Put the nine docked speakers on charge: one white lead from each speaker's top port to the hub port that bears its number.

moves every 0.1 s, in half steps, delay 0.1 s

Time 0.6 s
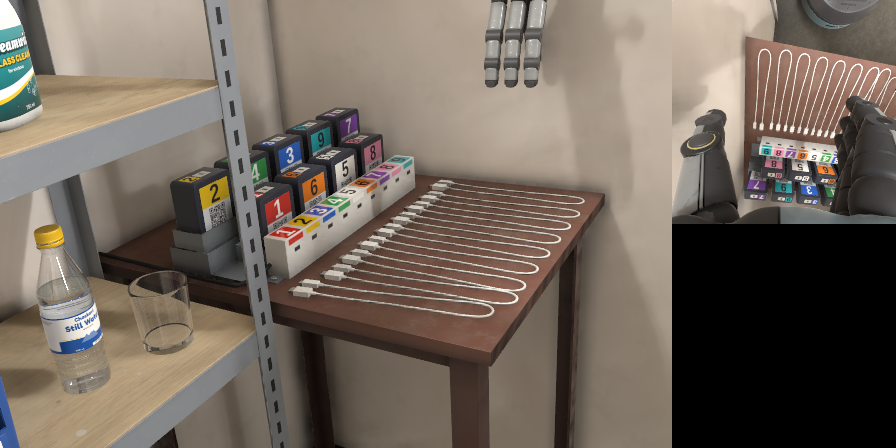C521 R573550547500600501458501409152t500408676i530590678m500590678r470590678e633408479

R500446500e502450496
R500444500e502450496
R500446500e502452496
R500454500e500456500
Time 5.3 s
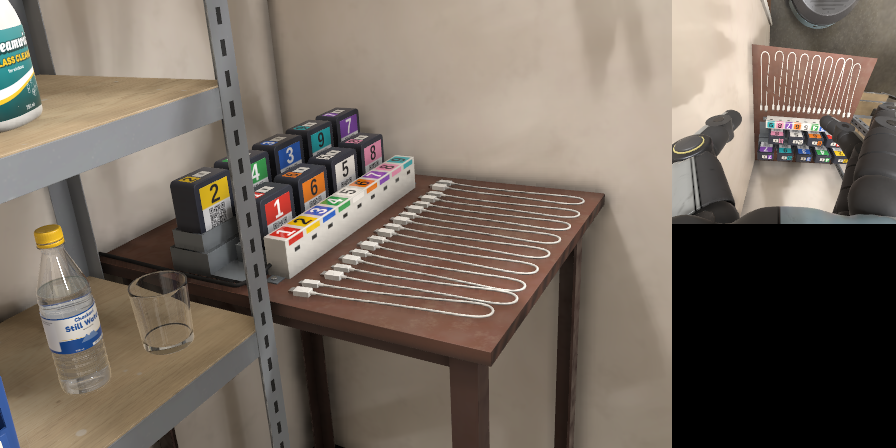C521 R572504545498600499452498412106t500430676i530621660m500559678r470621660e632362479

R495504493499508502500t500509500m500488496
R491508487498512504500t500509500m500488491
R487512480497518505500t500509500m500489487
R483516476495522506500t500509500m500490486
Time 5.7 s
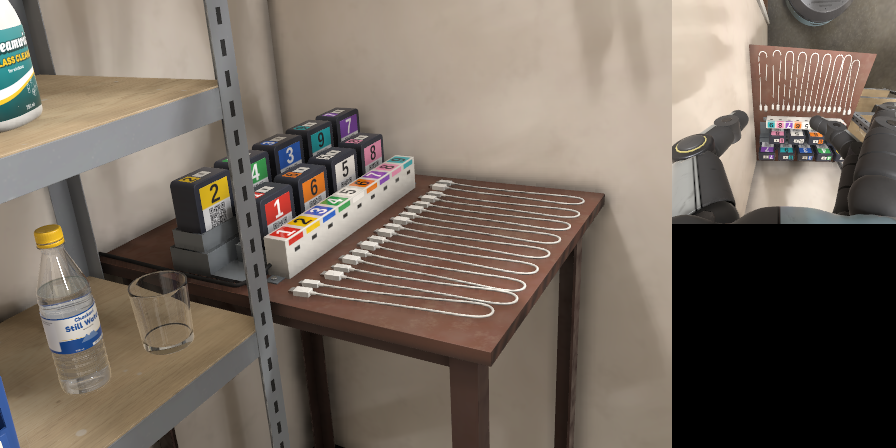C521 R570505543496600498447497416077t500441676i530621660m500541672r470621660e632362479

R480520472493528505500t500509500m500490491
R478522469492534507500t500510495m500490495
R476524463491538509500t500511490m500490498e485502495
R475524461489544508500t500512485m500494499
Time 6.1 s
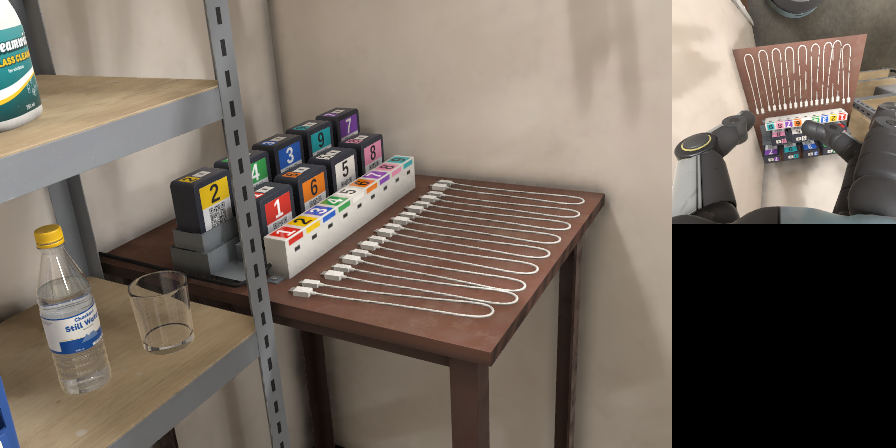C521 R567509538492600495433491427058t500450675i530621660m500531661r470621660e630362479

R474528458487548507500t500511486m500495500
R471530459487552507500t500510490m500495500
R474532458486556506500t500508495m500495500
R475530456486560506500t500506499e480504495
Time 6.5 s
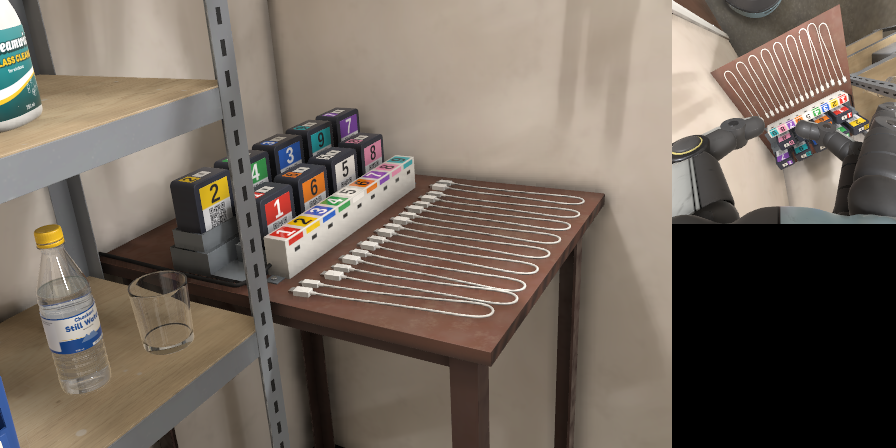C521 R561515530485598491413482454036t500465659i530621660m500524660r470621660e627363479

R478532455484564505500t500506500e479504494
R479532458485568504500t500506501
R484532461483570503500t500506500
R487534462481572502500t500505500
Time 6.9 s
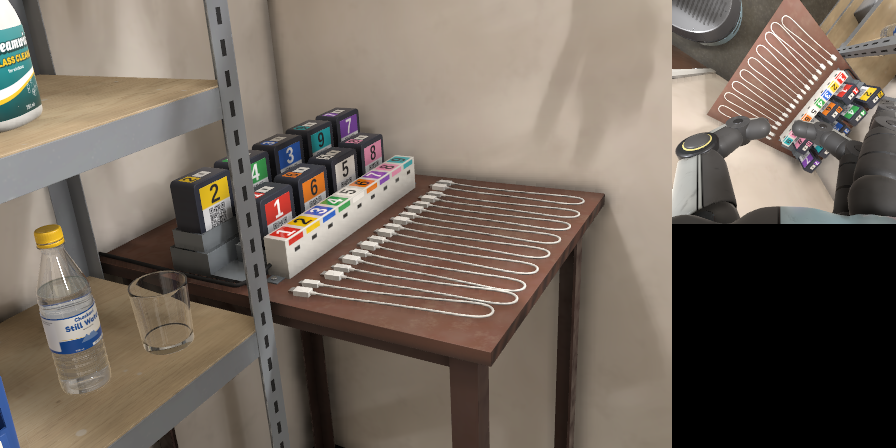C521 R556522521476596490403476505024t500473658i530621660m500520660r470621660e621364477

R493534465482572500500t500499500
R496534467483574498500t500502499i500502498m500495498r500502498
R499532470484574496500t500501500i500504496m500500501r500504496
R506532474484574496500i500504496m500498500r500504496e473504491
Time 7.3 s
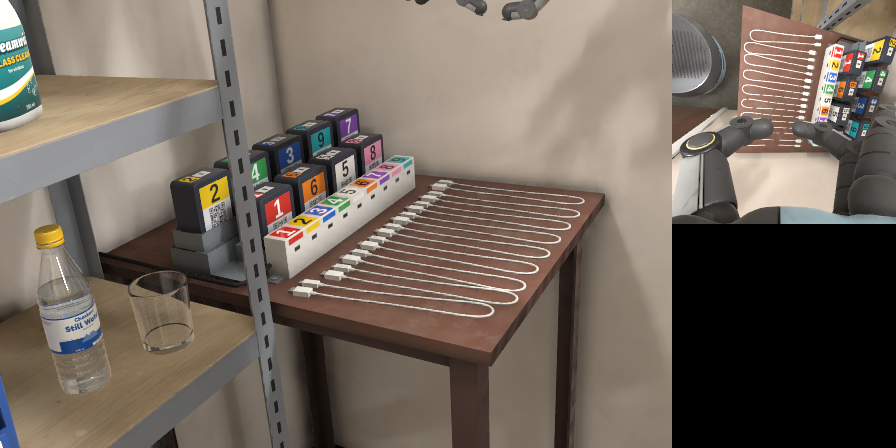C521 R554529514471595492419480555020t500475658i530620661m500518659r470620661e617365476

R513532475487574496500t500502500m500502501
R516532477487572496500t500502500
R521532477487570494500
R525530481487568494500m500501500
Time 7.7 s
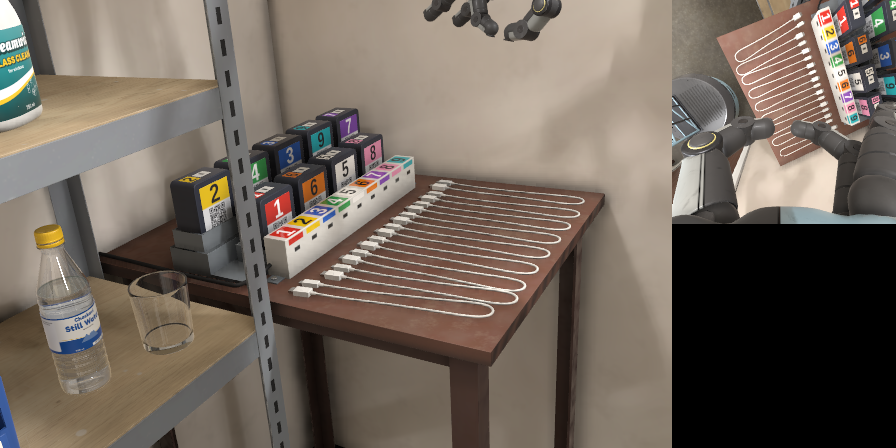C521 R557536509471596497457490590019t500477658i530620661m500519660r470620661e612366475

R527528482490566493500
R531526482493562492500
R533522483493558492500
R532520485495554493500
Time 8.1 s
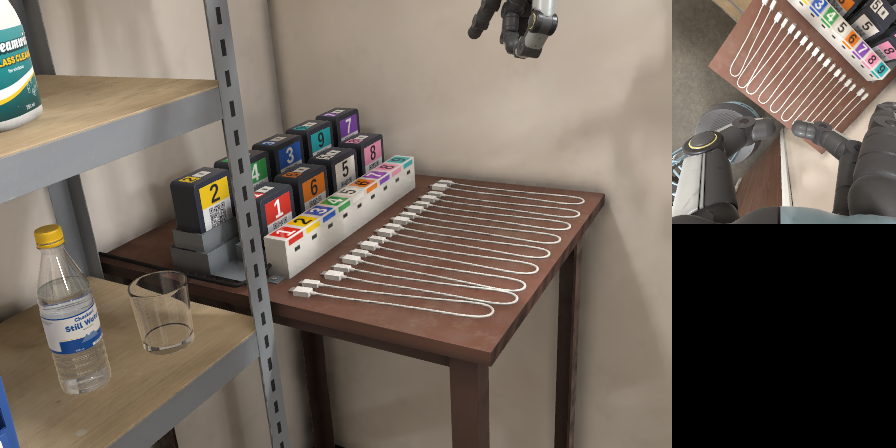C521 R562541505475597503502497600019t500477658i530620661m500520660r470620661e608367473

R532518489495548493500
R530516488496542494500
R528514489496538494500
R526512488498534495500
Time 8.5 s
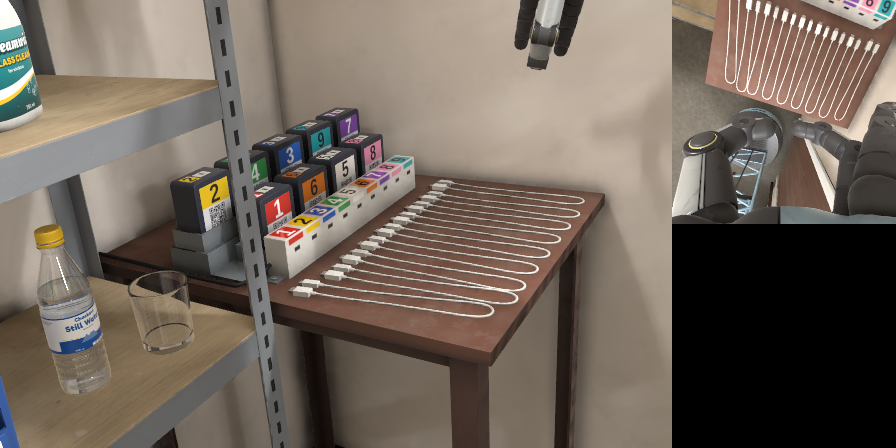C521 R568544504480598506531500595019t500477658i530620661m500520660r470620661e606367472

R520508492500526496500
R516506495499520497500
R513504496499514497500
hold
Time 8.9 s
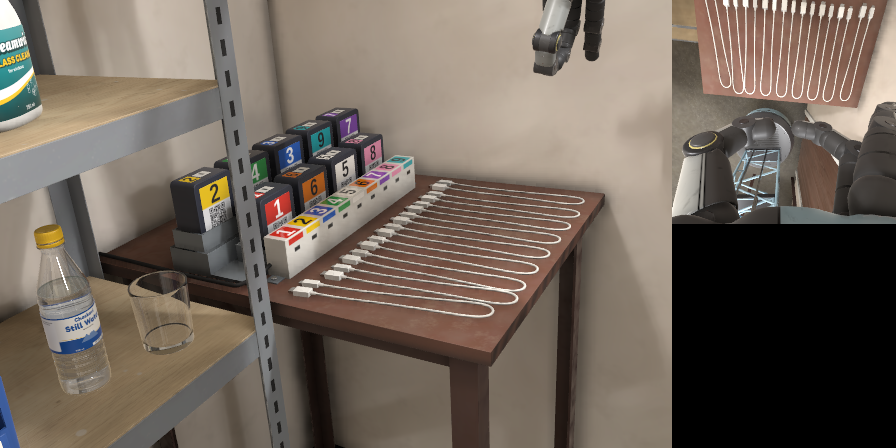C521 R573547502484598509551500586019t500477658i530620661m500520660r470620661e605368472

R501502498
R500500500500500500500
hold
hold
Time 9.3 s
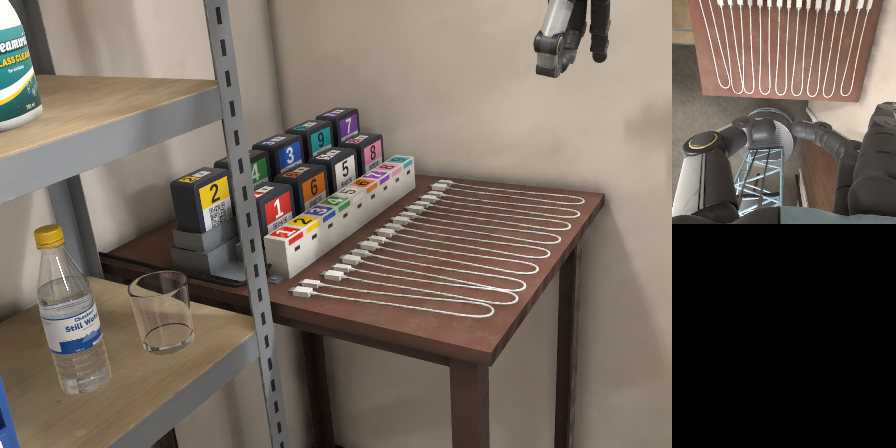C521 R573547502485598509553500585019t500477658i530620661m500520660r470620661e604368471

hold
B504500500
B516500500
B532500500
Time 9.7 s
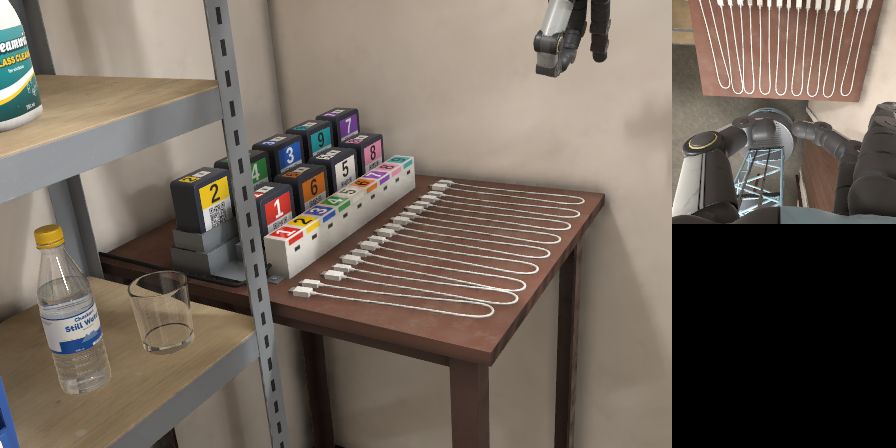C521 R573547502485598509553500585019t500477658i530620661m500520660r470620661e604368471

R495504502 B546500500
B556500499
B561500499
B562500499
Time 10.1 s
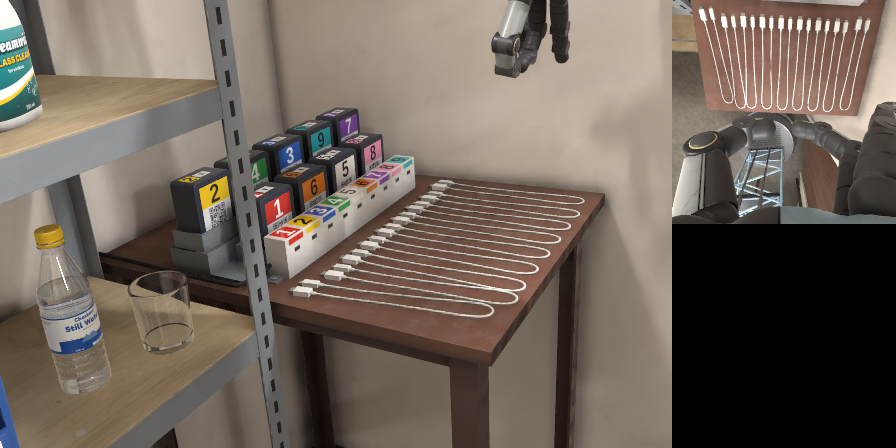C521 R555547510485598509553500585019t500477658i530620661m500520660r470620661e584368482

B557500500
B548500500
B534500500
B518500500
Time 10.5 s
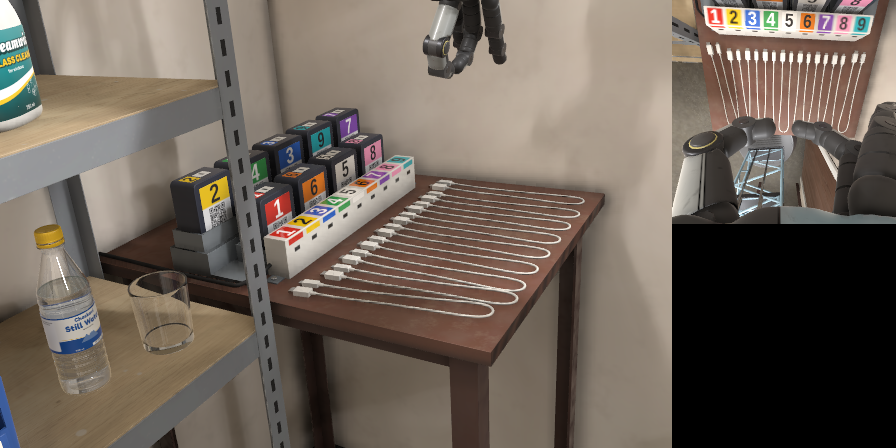C521 R536547520485599509553500585019t500477658i530620661m500520660r470620661e565368490

hold
hold
hold
hold
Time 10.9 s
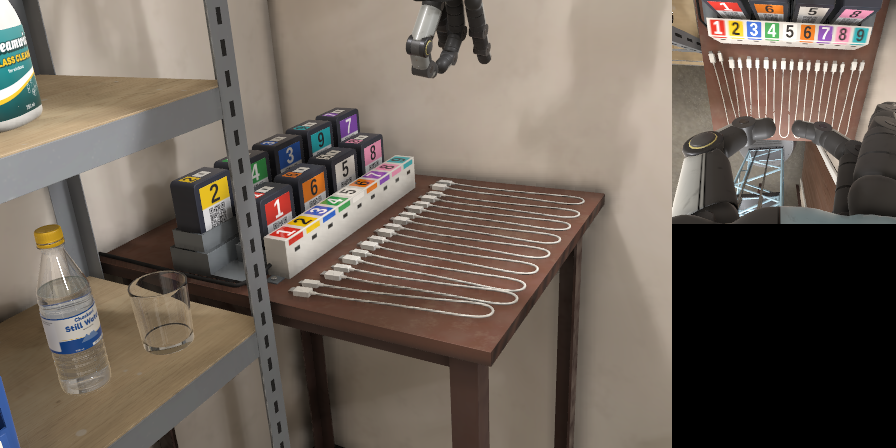C521 R534547520485598509553500585019t500477658i530620661m500520660r470620661e564368490

hold
hold
hold
hold
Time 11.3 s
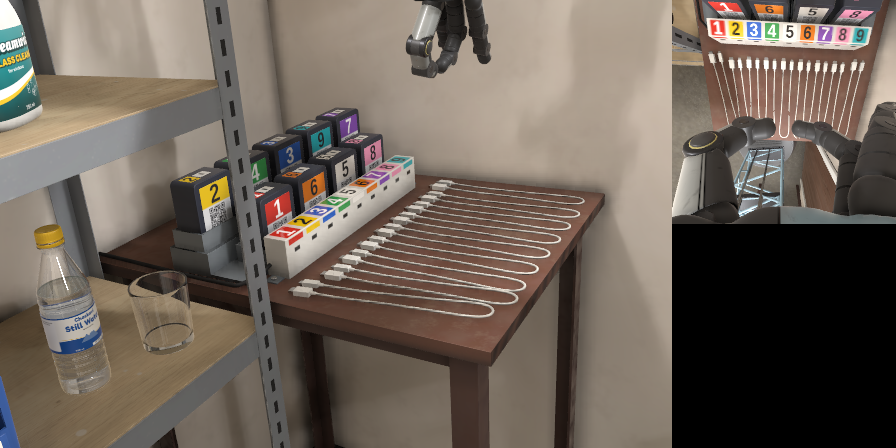C521 R534547520485598509553500585019t500477658i530620661m500520660r470620661e565368490

R503504504
R506508505501500498500
R511512510502502496500
R511516514504502493500
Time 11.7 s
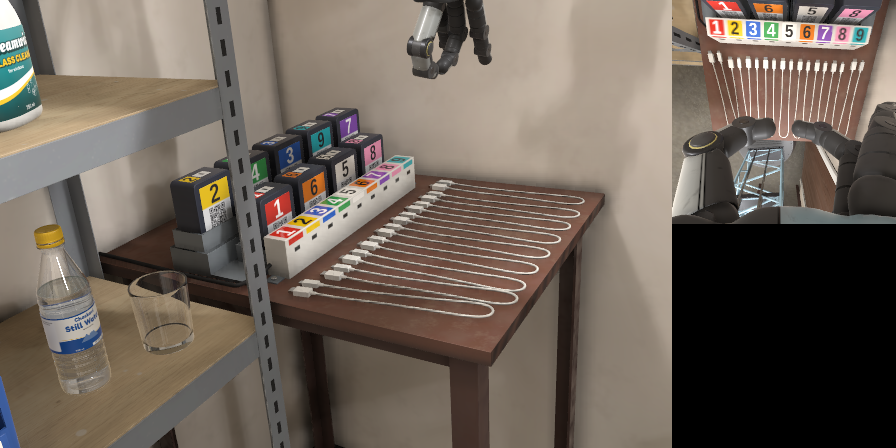C521 R534548521486599509553500585019t500477658i530620661m500520660r470620661e564369491

R513520518505504494500
R516524521506504492500
R524528528506504492500e488524519
R522530531509502491500e480528517
